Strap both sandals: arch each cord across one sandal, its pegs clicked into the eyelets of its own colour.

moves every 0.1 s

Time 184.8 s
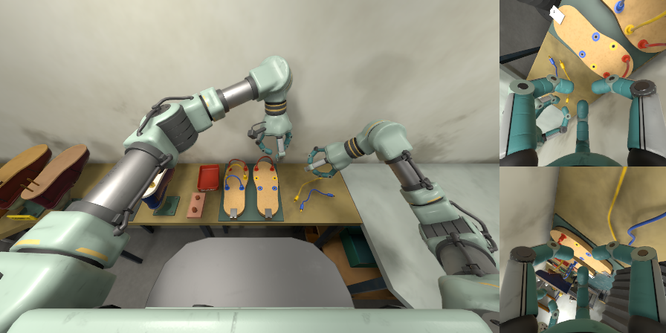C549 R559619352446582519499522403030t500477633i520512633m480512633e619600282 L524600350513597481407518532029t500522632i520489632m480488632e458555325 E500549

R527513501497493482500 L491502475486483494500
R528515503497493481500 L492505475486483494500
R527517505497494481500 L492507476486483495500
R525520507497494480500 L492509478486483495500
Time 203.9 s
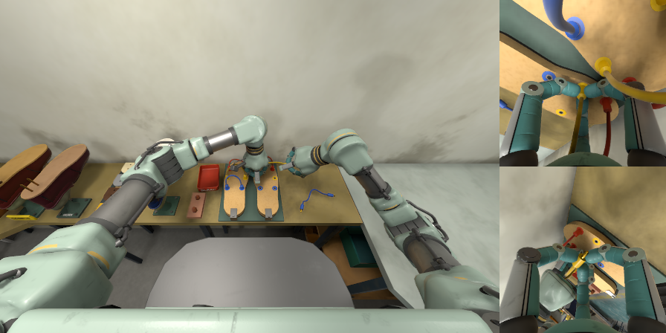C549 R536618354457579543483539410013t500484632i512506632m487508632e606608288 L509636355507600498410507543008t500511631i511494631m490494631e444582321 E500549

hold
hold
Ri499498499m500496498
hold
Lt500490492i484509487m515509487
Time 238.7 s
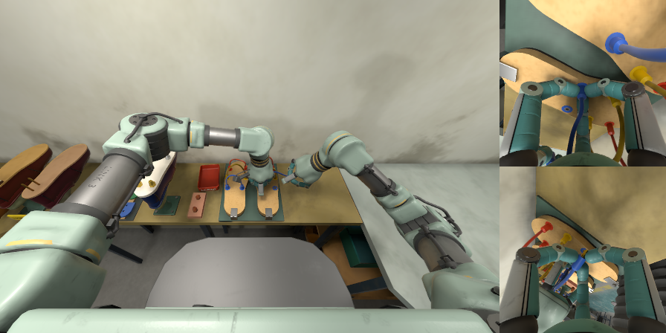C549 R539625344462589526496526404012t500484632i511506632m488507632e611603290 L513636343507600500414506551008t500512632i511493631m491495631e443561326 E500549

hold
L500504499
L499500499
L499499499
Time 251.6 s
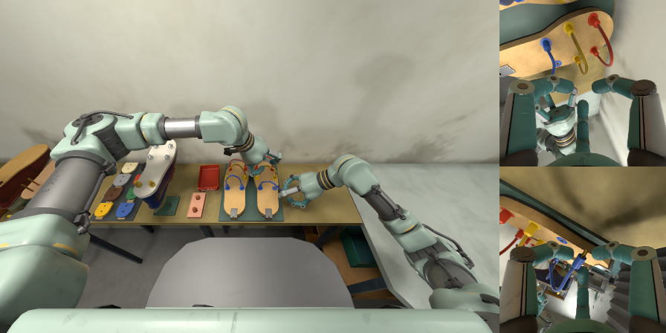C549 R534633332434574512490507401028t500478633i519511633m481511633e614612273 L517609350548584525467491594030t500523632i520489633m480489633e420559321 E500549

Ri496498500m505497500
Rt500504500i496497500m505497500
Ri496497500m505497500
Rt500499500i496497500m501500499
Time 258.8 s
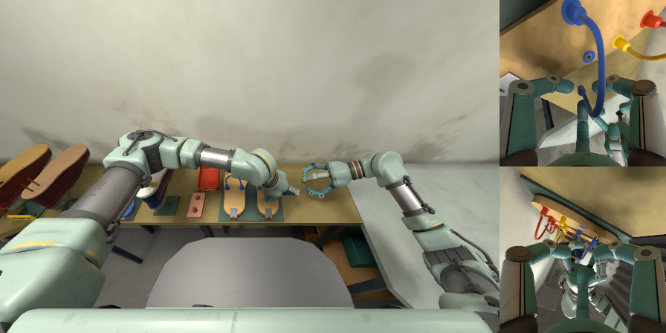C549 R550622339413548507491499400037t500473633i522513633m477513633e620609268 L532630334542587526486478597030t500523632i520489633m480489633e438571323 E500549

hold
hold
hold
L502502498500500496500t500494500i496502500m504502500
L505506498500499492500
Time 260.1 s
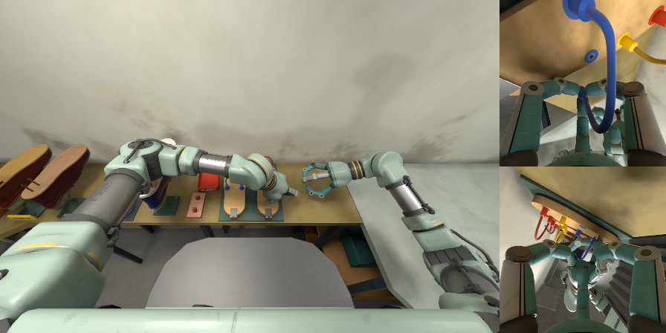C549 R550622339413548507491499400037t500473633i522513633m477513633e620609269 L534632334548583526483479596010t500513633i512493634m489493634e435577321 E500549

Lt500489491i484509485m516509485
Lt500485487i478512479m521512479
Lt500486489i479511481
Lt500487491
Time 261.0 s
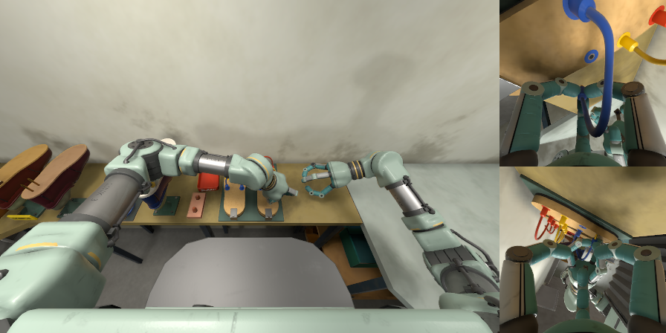C549 R550622339413548507491499400037t500473633i522513633m477513633e620609269 L534632334548584526484479596008t500511631i511494632m489494632e435577321 E500549

L497488503499511511500
L495486507499514515500
L494490508498515516500
L493492509498515516500
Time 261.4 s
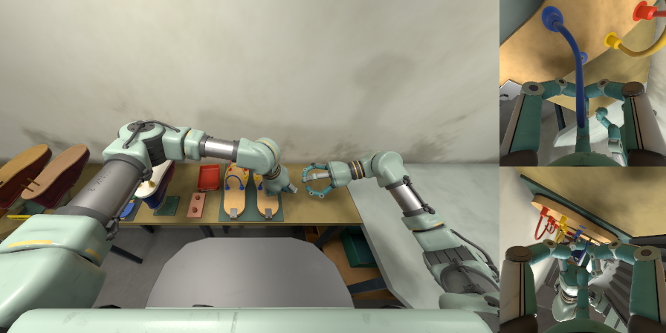C549 R550622339413548507491499400037t500473633i522513633m477513633e620609268 L532629336536592517505481598008t500511631i511494632m489494632e440565324 E500549

L493494509498515515500
L492495509498515515500
L492496509498515515500
L493497509498515516500
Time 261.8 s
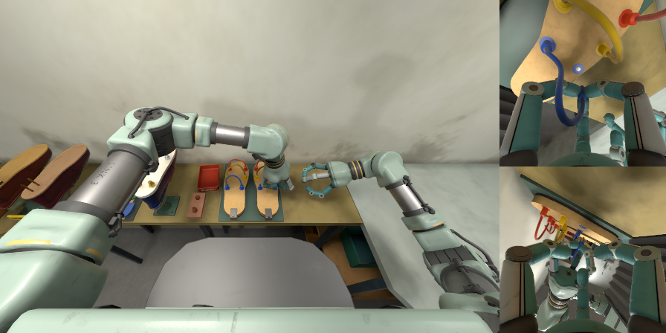C549 R550622339413548507491499400037t500473633i522513633m477513633e620609268 L529628340520598508527486595008t500511631i511494632m489494632e447558326 E500549

L494499508498516516500
L495502506498516516500
L496505505498514514500
L497504502499509510500t500488492m522511480
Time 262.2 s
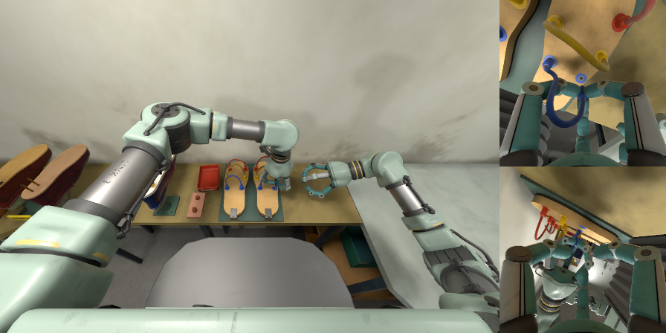C549 R550622339413548507491499400037t500473633i522513633m477513633e620609268 L527629342502600503546496589008t500511631i511494632m489494632e457555325 E500549

Lt500486490i479512481m521512480
hold
hold
hold
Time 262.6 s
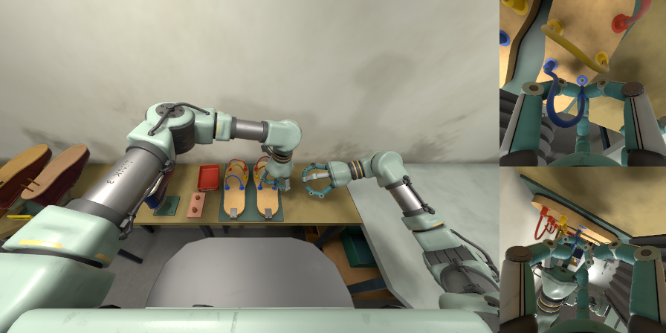C549 R550622339413548507491499400037t500473633i522513633m477513633e620609269 L527629342500600503548497588007t500511631i511494632m489495632e459555325 E500549

hold
hold
L499499500500501500500
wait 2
L500499499
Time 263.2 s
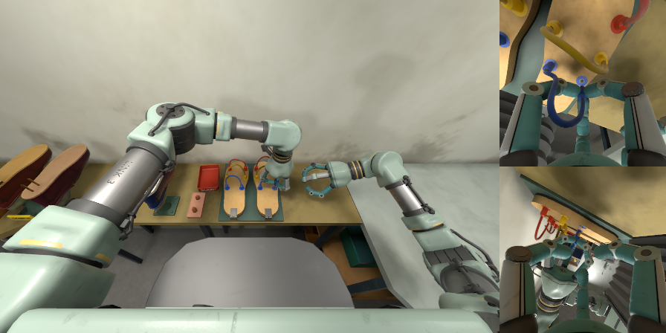C549 R550622339413548507491499400037t500473633i522513633m477513633e620609269 L527630343500600503548497588007t500511631i510494632m489495632e460555325 E500549

hold
hold
hold
L498504499499500500500
L498508499
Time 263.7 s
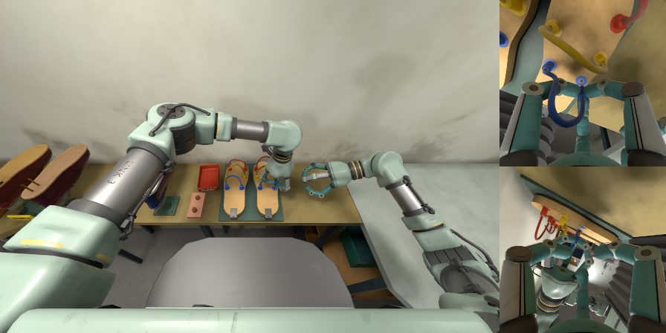C549 R550622339413548507491499400037t500473633i522513633m477513633e620609269 L527630343500600503548497588007t500511631i510494632m489495632e460555325 E500549

L498511499
L498509499499500500500
L499508499
L499507499
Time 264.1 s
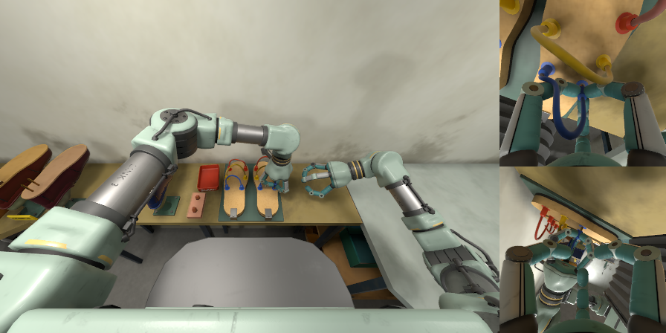C549 R550622339413548507491499400037t500473633i522513633m477513633e620609269 L526634343499600502548499588007t500511631i510494632m489495632e460558325 E500549

L499506498
hold
hold
hold
L499505499
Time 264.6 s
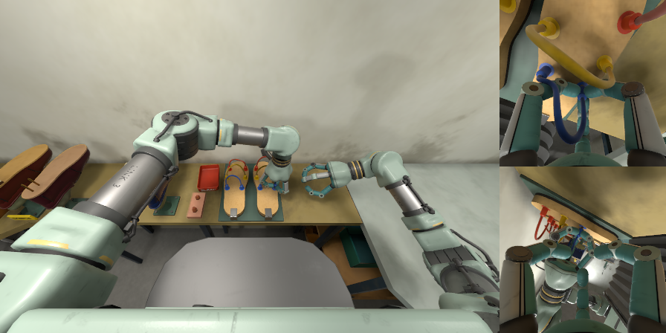C549 R550622339413548507491499400037t500473633i522513633m477513633e620609269 L527635343499600502548499588007t500511631i510494632m489495632e460559325 E500549

L499508499
L499511499
L499512499
L499510499
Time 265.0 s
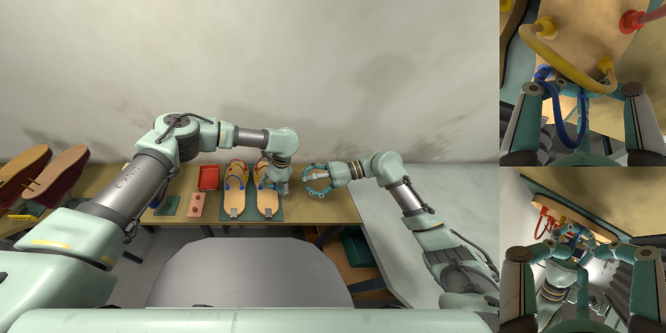C549 R550622340413548507491499400037t500473633i522513633m477513633e620609269 L527637343499600502548499588008t500510630i510493631m489494632e461561325 E500549

hold
L498505499
L498500499
hold
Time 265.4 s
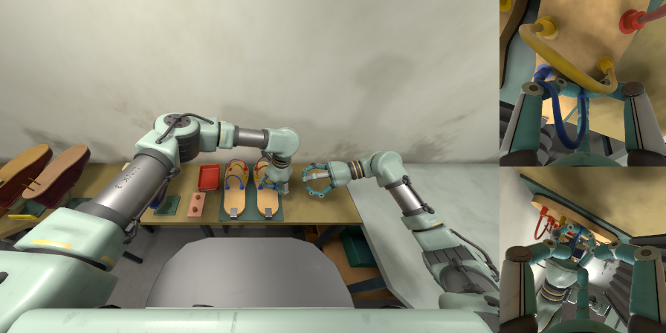C549 R550622340413548507491499400037t500473633i522513633m477513633e620609269 L527637343499600502548499588008t500511630i510493632m489494632e461561325 E500549

hold
hold
L499500499
hold
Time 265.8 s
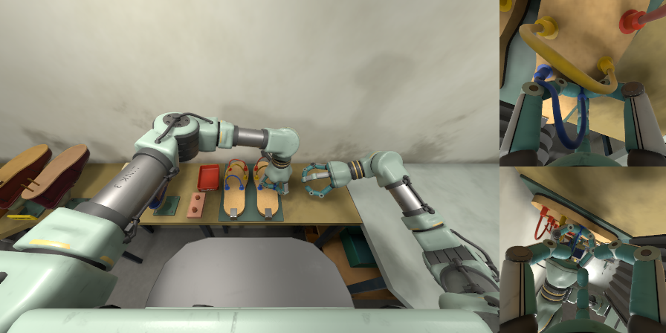C549 R550622339413548507491499400037t500473633i522513633m477513633e620609269 L527636343499600502548499588007t500511630i510493632m489495632e461560325 E500549

hold
L499498499
L499497499
L499498499
L499499499
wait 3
Lt500488491i481511483m520510482
Lt500497497i492506492m509504491
Lt500508501i504498499m496497498
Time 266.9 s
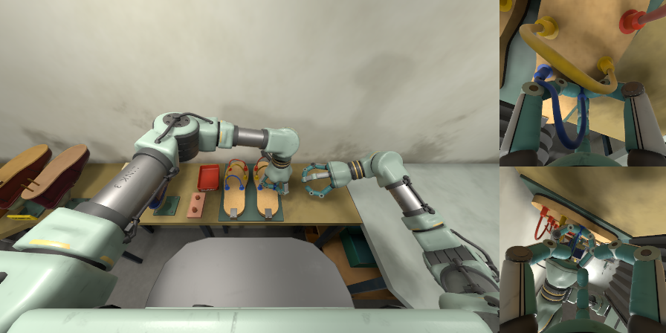C549 R550622339413548507491499400037t500473633i522513633m477513633e620609269 L527636342499600502548499588007t500511631i510493632m489495632e460560325 E500549

Lt500512502i509495501m491494500
Lt500513503i511494502m490493501
Lt500508502i511495502
Lt500502500i509496501m497498501
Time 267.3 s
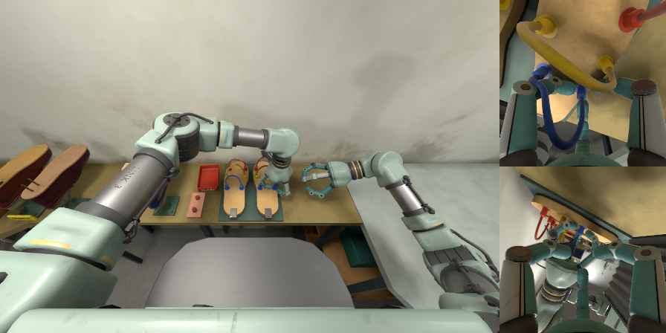C549 R550622339413548507491499400037t500473633i522513633m477513633e619609269 L527636342499600502548499588029t500523633i517489632m480489632e461560325 E500549

hold
L497499500500498500500i506498501
L496499500500495500500
L497495499500493500500i505499501
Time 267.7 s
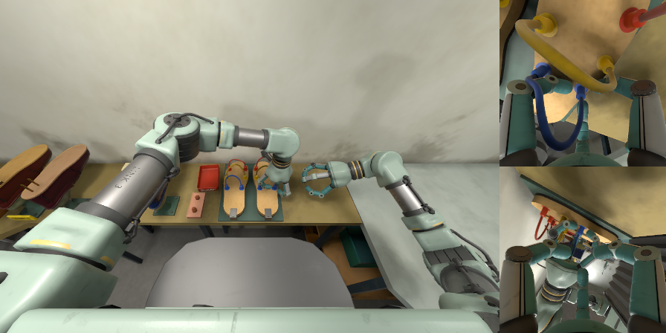C549 R550622339413548507491499400037t500473633i522513633m477513633e619609269 L527637342499600501546499589031t500523632i521487632m480488633e461560324 E500549

L499490497501492499500i504500502
L500481496501494499500
L500472496500496500500
L501464495i497501500
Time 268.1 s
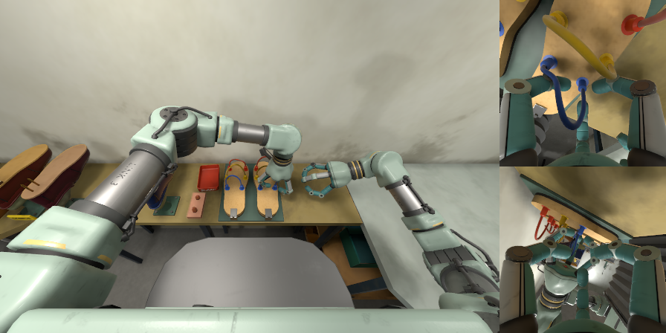C549 R550622339413548507491499400037t500473633i522513633m477513633e620609268 L527631341499600502539498592033t500523632i524487634m480488633e460556325 E500549

L501458495i496501499
R499491498 L499455495500499499500i496501499
R499478497500500499500 L494456498499497496500
R499468492499500497500 L482459501498493493500
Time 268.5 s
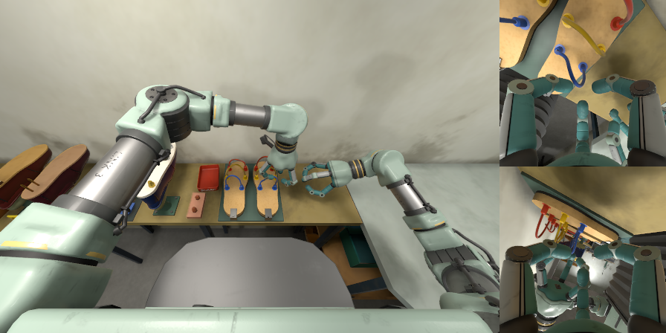C549 R550619339413549507491498400037t500473633i522513633m477513633e620608269 L527616340501600502537498593031t500523632i521488633m480488633e458545325 E500549

R499466486498500496500 L466463506498489490500
R499473479497500495500 L453469508497487488500e434488498
R499482475497500495500 L444478510497486487500e426497494
R500492474497500496500 L440486510497486487500e424505489
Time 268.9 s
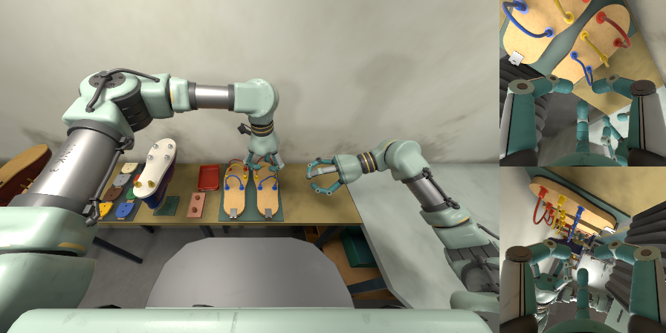C549 R550610333416554506490496401037t500473633i522513633m477513633e627600268 L513604343515599500522497597031t500523632i520488633m480488633e436540324 E500549

R500498474497500496500 L439491510497486487500
R501503475497501496500 L439493510497486487500
R500508475497501496500 L439495510497487488500
R500514477497500496500 L439495510497487489500
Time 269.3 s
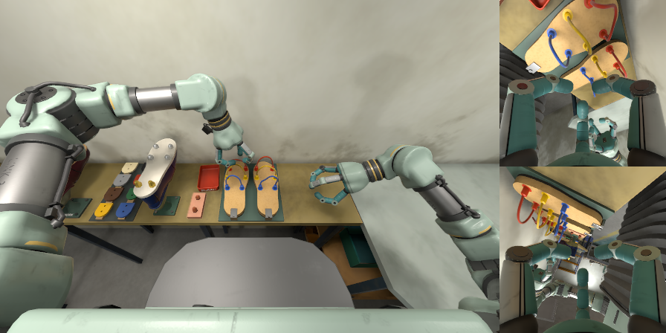C549 R551611324419558505489493401037t500473633i522513633m477513633e632597262 L491602347531595501504498600031t500523632i520488633m480488633e409544317 E500549

R500520480497500496500 L440497509497488489500
R500526485498500497500 L445497509498489490500
R500531491498500497500 L453498507498492492500
R499526495 L468497505499495495500
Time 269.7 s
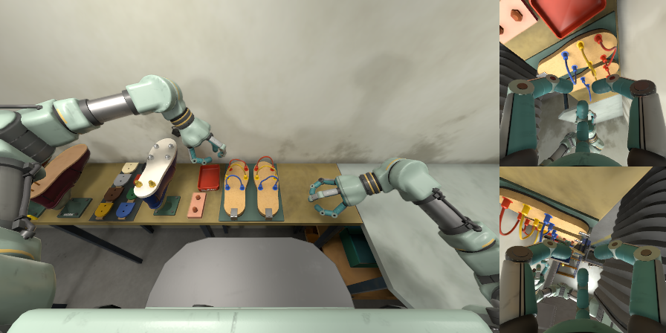C549 R552620318421562503488490401037t500473633i522513633m477513633e632599257 L472601351543590503490502599031t500523632i520488633m480488633e391550305 E500549

R500515498 L483498503
R500505499 L495499500500499500500
L500499499
hold
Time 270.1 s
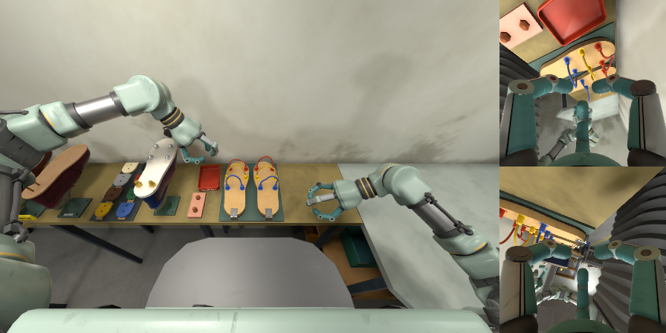C549 R552624318422563503489490401037t500473633i522513633m477513633e631601256 L467601352544590503488502599031t500523632i520488633m480488633e388550303 E500549

hold
hold
hold
hold
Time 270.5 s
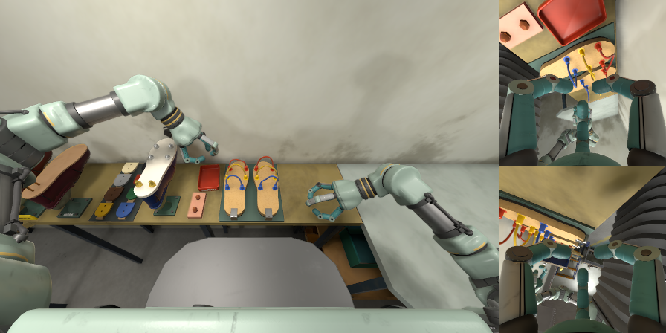C549 R552624318422563503489490401037t500473633i522513633m477513633e631601256 L467601352544590503488502599031t500523632i520488633m480488633e388550303 E500549

hold
hold
hold
hold
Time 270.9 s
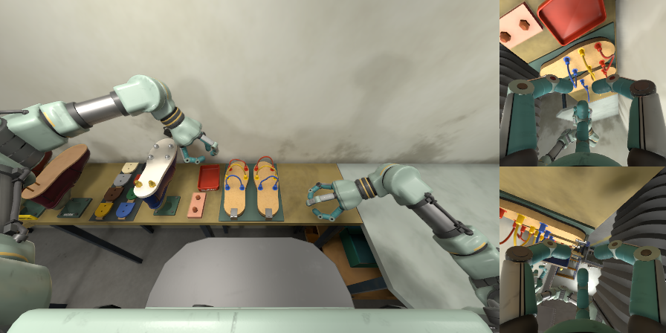C549 R552624318422563502489490401037t500473633i522513633m477513633e631601256 L467601352544590503488502599031t500523632i520488633m480488633e388550303 E500549

done
